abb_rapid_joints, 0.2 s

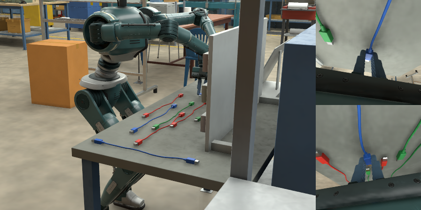R joints 95 -14 -119 68 -83 90 -20, 444 28 34, 7 -46 -89, 99 15 0, 15. L joints 101 53 -125 106 -110 84 -39, 442 371 33, 4 46 -88, -100 8 0, 15. Torso joints 309. Base. Camera 1143 -1762 555, -44 85 -29, 89 46 0
T_ROB_R: MoveAbsJ [95.2,-13.6,-118.7,67.9,-82.8,90.4,-20.0], vmax, fine, tool0;
T_ROB_R: g_MoveTo 14.7;
T_ROB_L: MoveAbsJ [101.0,53.4,-124.6,105.7,-109.7,84.4,-38.9], vmax, fine, tool0;
T_ROB_L: g_MoveTo 14.7;
Set_torso [309.4];
Set_base [0.0,0.0,0.0];

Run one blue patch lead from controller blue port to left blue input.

T_ROB_R: MoveAbsJ [98.2,-10.5,-118.6,74.1,-85.6,88.4,-26.2], vmax, fine, tool0;
T_ROB_R: g_MoveTo 0.3;
T_ROB_L: MoveAbsJ [102.5,52.3,-123.8,107.5,-110.7,84.1,-43.8], vmax, fine, tool0;
T_ROB_L: g_MoveTo 0.0;
Set_base [0.0,-0.1,0.0];
